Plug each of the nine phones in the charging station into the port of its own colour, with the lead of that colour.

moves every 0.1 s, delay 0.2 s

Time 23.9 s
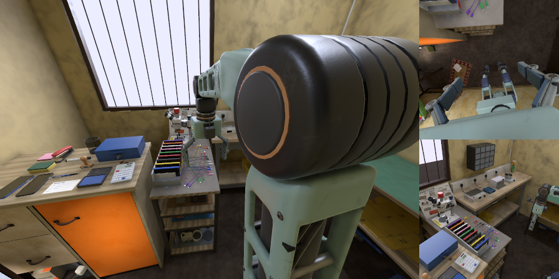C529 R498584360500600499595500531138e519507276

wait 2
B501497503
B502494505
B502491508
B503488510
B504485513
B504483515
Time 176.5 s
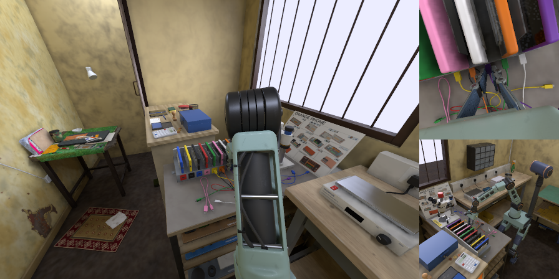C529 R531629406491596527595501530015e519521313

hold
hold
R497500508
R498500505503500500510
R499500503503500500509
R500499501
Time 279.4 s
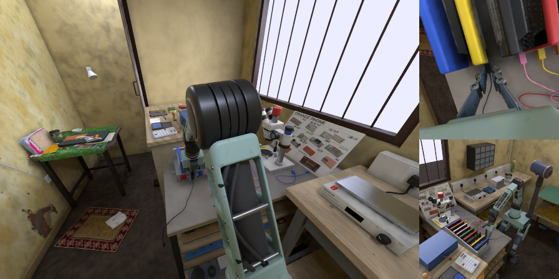C529 R478629388492597523595500531015e504516301

hold
hold
R497500508
R498500506503500501510
R499500503503500500509
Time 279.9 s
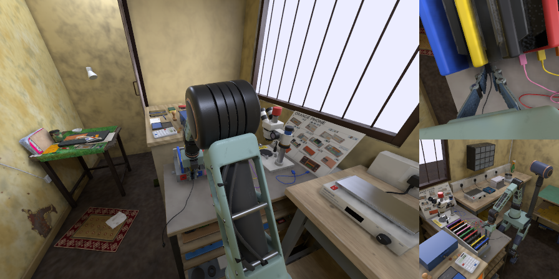C529 R478629388492597523595500531015e504516301

R501500496501500500500
R502495494
R503491495500501500496
R506484492500503500500
R512475488499507500500
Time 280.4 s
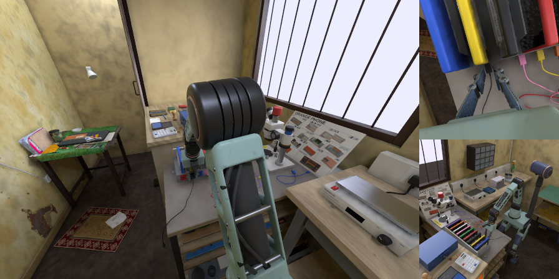C529 R479627387492596526595500531020e505515297

R523467486498515500500
R533464485497522500500
R542467485496529501500
R549472484496535500500
R554481483497540499500
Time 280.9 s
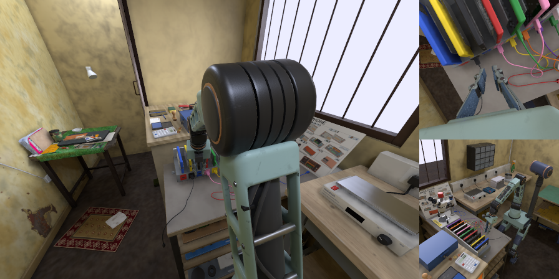C529 R493611380499597524600502499020e513509285

R558489481497543499500
R559496482498544498500
R561501481499545497500
R561504481501545496500
R559508481502545495500
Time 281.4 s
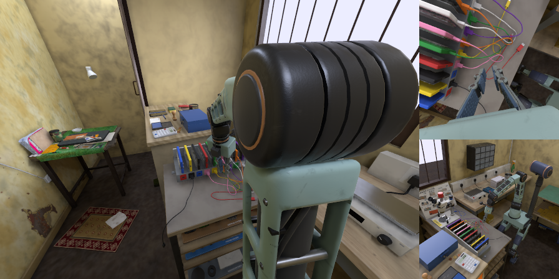C529 R524605370516598514569499428020e519508278

R554514483502541495500
R547520485502536495500
R534527489502526496500
R519531494502515497500
R508527498501506498500
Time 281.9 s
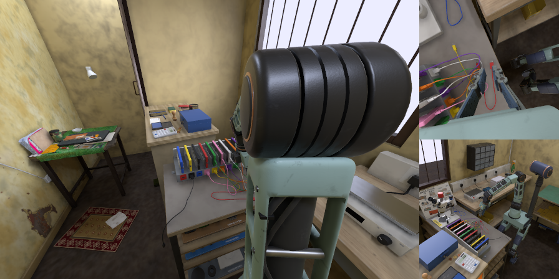C529 R550614361529596501506499400020e519508283

R503519500
R500509500
R499502500500500500500
hold
R500500500
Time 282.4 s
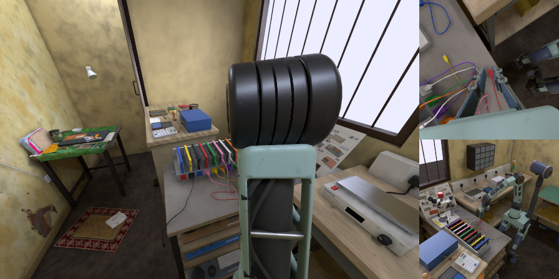C529 R552623360531595500500500400020e516510288

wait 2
R497503500
R493508500
R489514501500501500500
R488518501
R490518501500501500500
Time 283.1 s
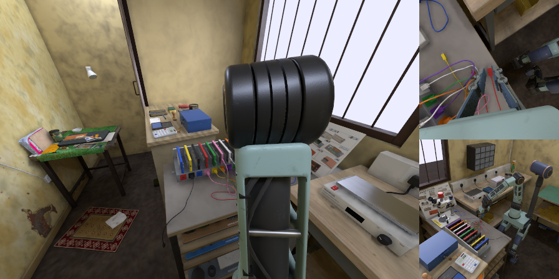C529 R550626360531595500500500400020e515510290

R495517500
R500514500
R503512500
R502508500
R501505500
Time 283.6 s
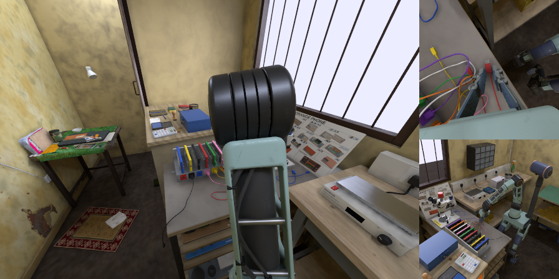C529 R548635361531595499499500400020e512513295

R501502500
hold
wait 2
R501502500500500500490
R501502500500500500490
R501502500500500499490
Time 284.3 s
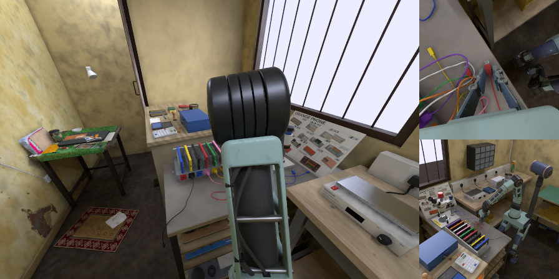C529 R548636361530595499499500400019e512513296

R500501501500500499492
R500501500500500500492
R500501500500500500492
hold
hold
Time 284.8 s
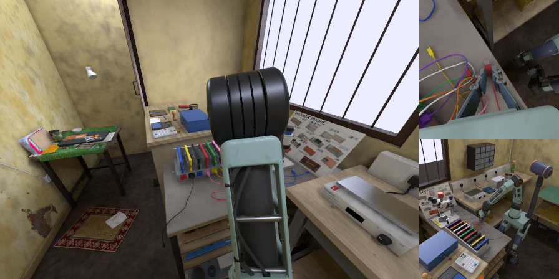C529 R548636361531595499499500400015e511513296

R499497500
R497492499
R494482498500497500500
R491472497500494500500
R488461496500488500500
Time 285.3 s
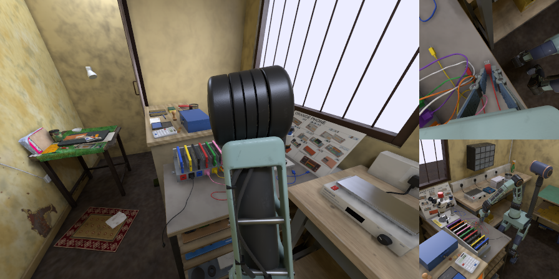C529 R547632360531595500500500400015e513512292

R484454495500482500500
R482448493500477500500
R481444493499473500500
R481444494499470500500
R479443496499468500500
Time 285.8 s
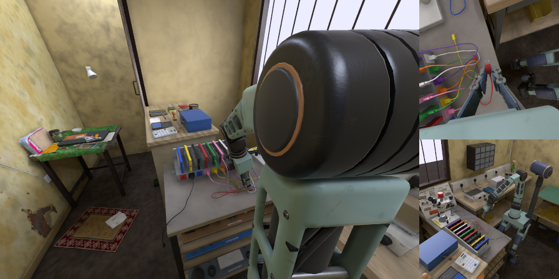C529 R538607357529595511535500406015e525506269

R478443496499466500500e529503470
R477444497499464500500e528505477
R479448500499465500500e522505486
R479449503500465500500
R482453506500466500500
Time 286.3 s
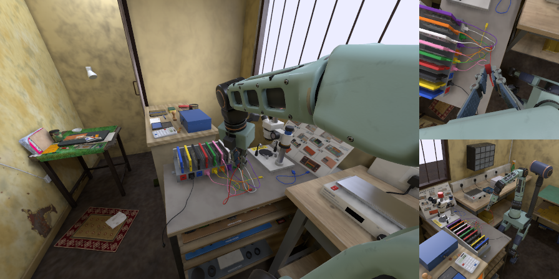C529 R527577355516595526584500446015e540508254

R485458508500467500500
R487462512500469500500
R490466513500472499500
R492470514500476499500
R494474514500479500500e491497517
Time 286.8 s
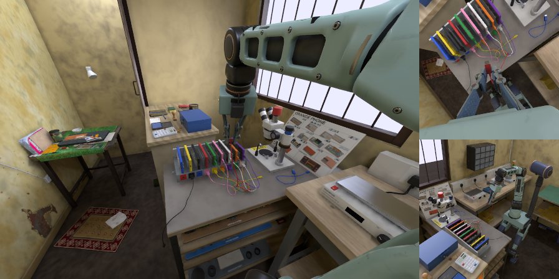C529 R519554360499595530600500502015e542508257

R497478513500483500500
R499480512500486500500
R499483510501489500500
R499486509501491500500
R499490506500494500500
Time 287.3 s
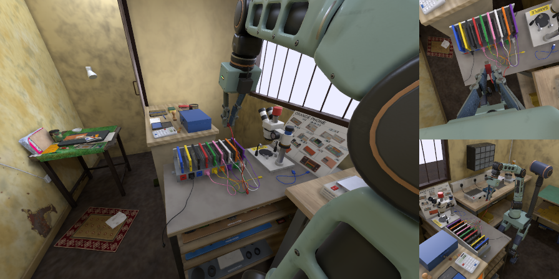C529 R518542366489595528594501533015e535507265

R499494504500496500500
R500498502
hold
hold
hold
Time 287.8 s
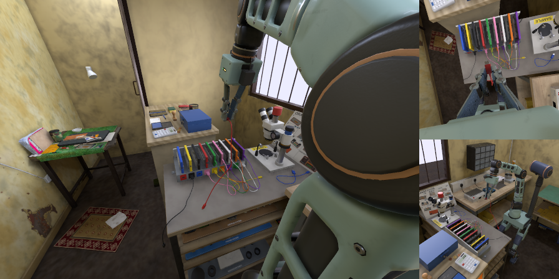C529 R517539368487595528592501540015e531507268

hold
hold
hold
hold
hold
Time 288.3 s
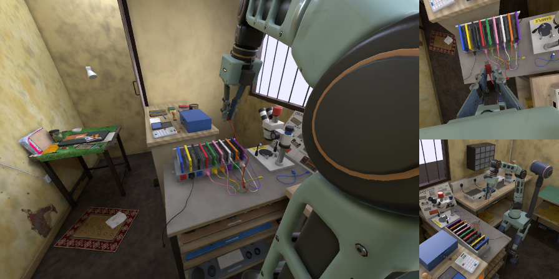C529 R517539368487595528592501539015e531507268

hold
hold
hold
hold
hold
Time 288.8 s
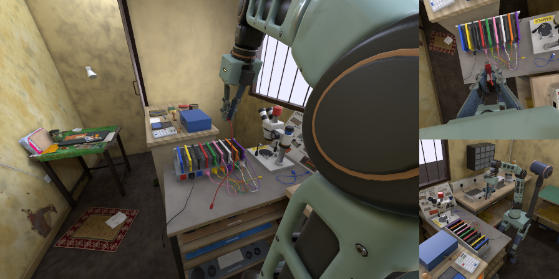C529 R517539368487595528592501539015e531507268

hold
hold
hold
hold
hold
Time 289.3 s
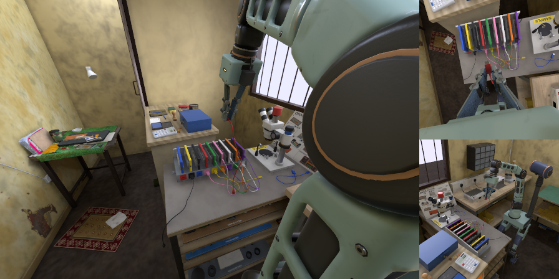C529 R517539368487595528592501539015e531507268

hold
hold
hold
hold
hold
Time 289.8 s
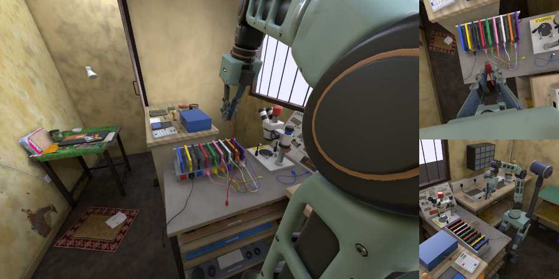C529 R517539368487595528592501539015e531507268

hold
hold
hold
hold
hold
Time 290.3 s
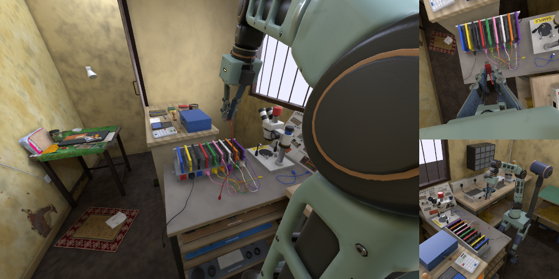C529 R517539368487595528592501539015e531507268

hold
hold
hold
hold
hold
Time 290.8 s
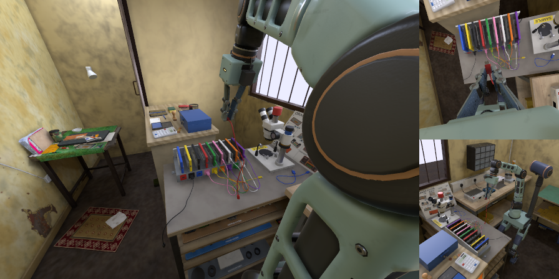C529 R517539368487595528592501539015e531507268

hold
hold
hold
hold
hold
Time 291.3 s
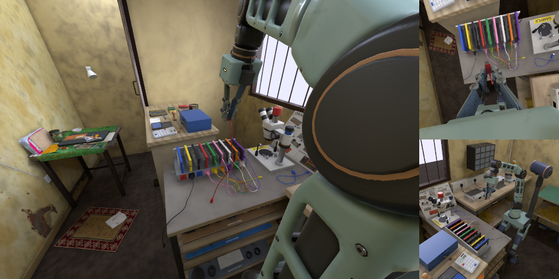C529 R517539368487595528592501539015e531507268

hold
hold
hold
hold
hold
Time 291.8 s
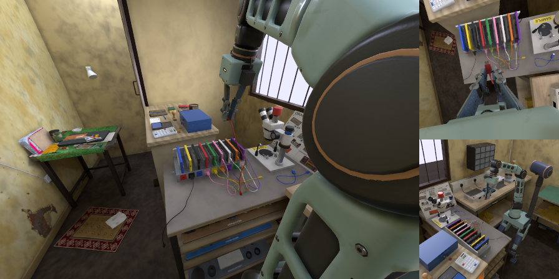C529 R517539368487595528592501539015e531507268

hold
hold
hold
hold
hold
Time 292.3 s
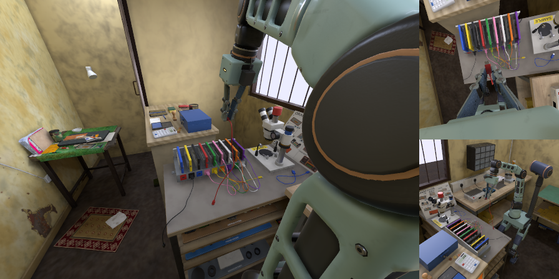C529 R517539368487595528592501539015e531507268

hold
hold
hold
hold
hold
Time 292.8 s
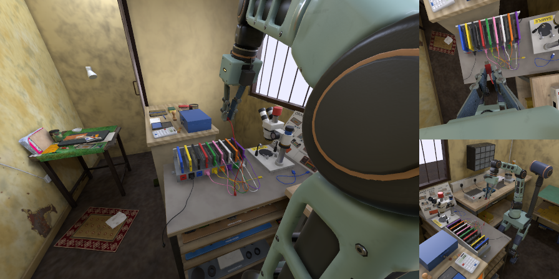C529 R517539368487595528592501539015e531507268

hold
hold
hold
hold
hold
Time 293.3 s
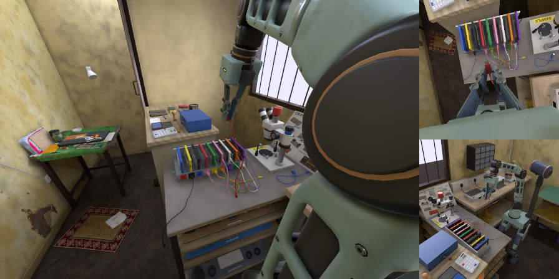C529 R517539368487595528592501539015e531507268

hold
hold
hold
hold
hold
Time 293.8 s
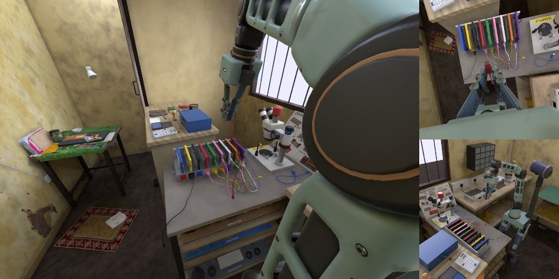C529 R517539368487595528592501539015e531507268

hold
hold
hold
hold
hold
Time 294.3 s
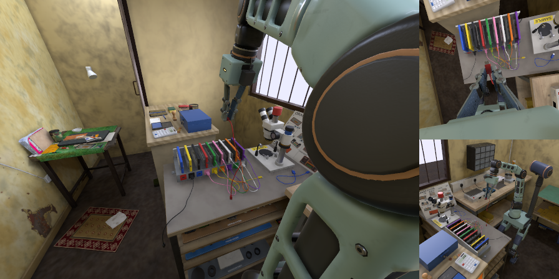C529 R517539368487595528592501539015e531507268

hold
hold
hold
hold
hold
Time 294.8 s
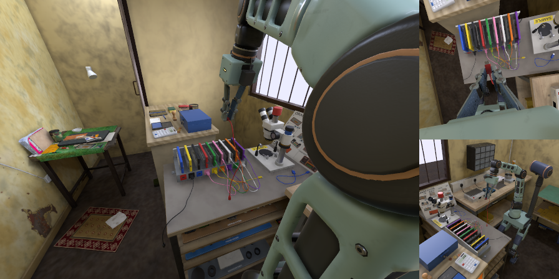C529 R517539368487595528592501539015e531507268

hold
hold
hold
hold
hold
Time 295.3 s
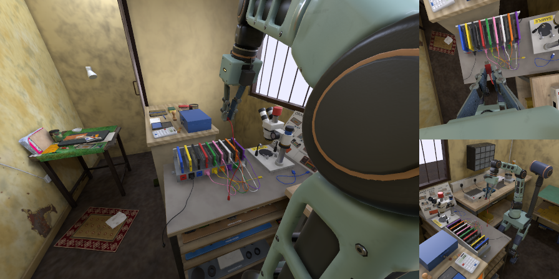C529 R517539368487595528592501539015e531507268

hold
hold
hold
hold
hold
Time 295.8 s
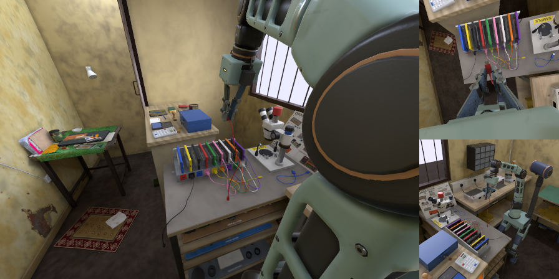C529 R517539368487595528592501539015e531507268

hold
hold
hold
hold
R497503499499502501500
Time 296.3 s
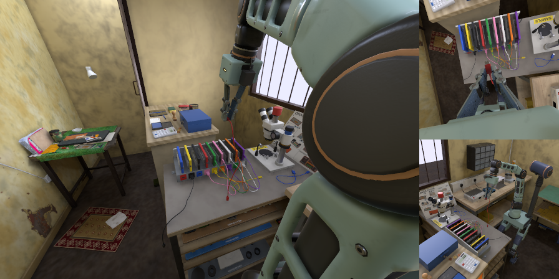C529 R517539368487595528592501539015e531507268

R492508498499504503500
R486515496499507505500
R481521493498510507500
R474528491497513507500
R469536489496516505500
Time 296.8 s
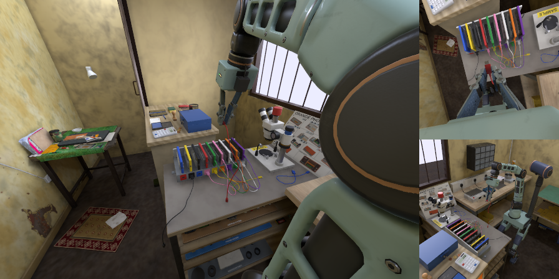C529 R512545367484595527595508530015e535507265

R466541487496516502500
R464546486496517499500
R464548488496516496500
R465550490496513494500
R466553494496510493500
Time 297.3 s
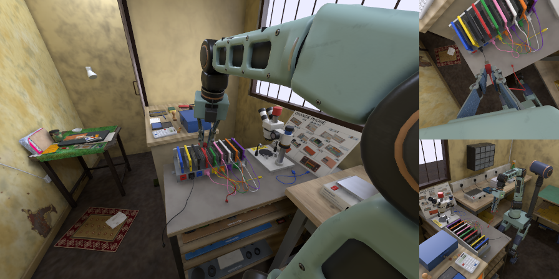C529 R494568360491596525600509499015e534507263

R468553500498505493500
R471553506499499494500
R473554512500493495500
R479552519502487498500
R483552524503482501500
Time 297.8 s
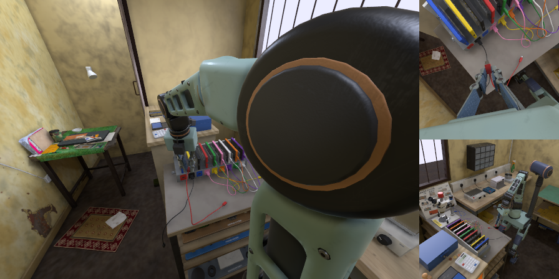C529 R478594361505598521600496492015e520507271

R489547526504481503500
R492542527504482504500e479508520
R495535524504485504500e483508519
R497529521504488503500
R499521516503493502500
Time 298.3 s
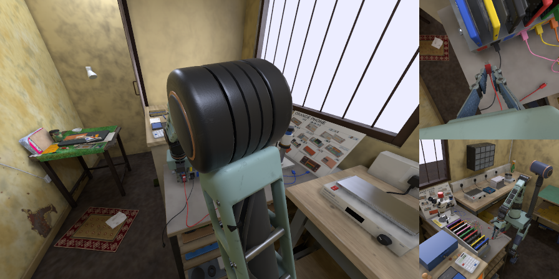C529 R470622374495596527597498524015e502512285

R499514510501497501500
R499508505
R499504503501499500500
hold
hold
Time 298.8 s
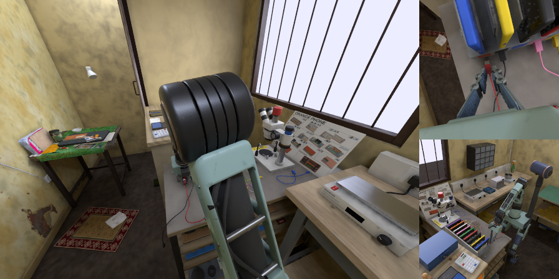C529 R469630379491595529595499531015e499514291

hold
hold
hold
hold
R500500502
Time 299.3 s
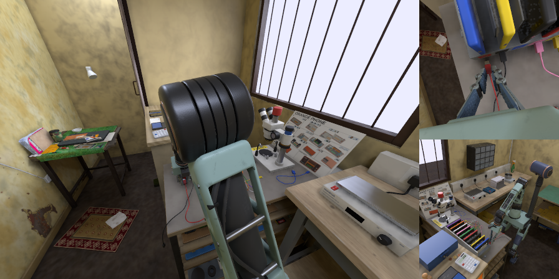C529 R469630379491595529595499531015e499514291

R499499504500500501500
R498499505
R498499504
R498500504
R498500505
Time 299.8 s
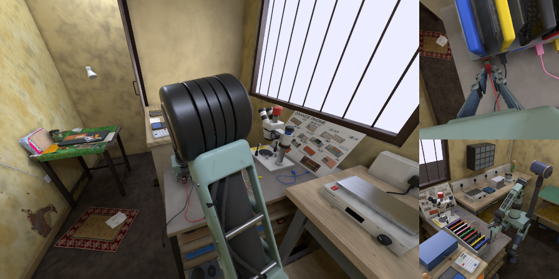C529 R469629381490595529595500531015e498515292

R498500505
R498500505
R498500505
R498500507
R498500508
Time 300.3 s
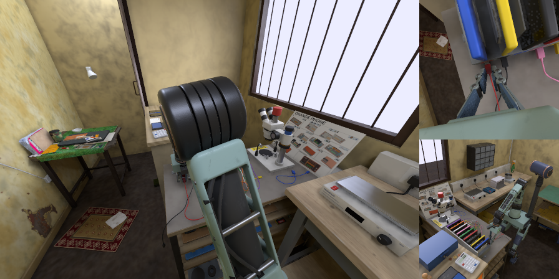C529 R468629383491595528595500531015e497516294

R498500509
R497501511
R497501512
R497501510
R497500510502501501500
